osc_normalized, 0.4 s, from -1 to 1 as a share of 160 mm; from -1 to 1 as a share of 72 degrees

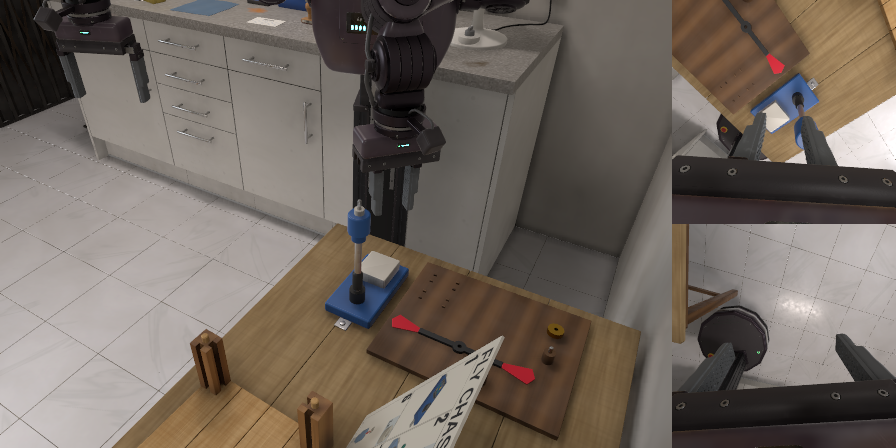R 414 -429 1125, 0 0 -100, 0 -100 0, 110. L 545 70 1044, 0 0 -100, 44 -90 0, 38. Base. Camera 1183 109 1480, -79 -15 -60, -18 98 -1

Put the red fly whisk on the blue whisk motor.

[0.004, 0.002, -0.001, 0.000, 0.000, 0.000, -1.00, 0.194, 0.465, -0.403, 0.001, 0.001, 0.355, 0.31, 0.000, 0.000, 0.000]
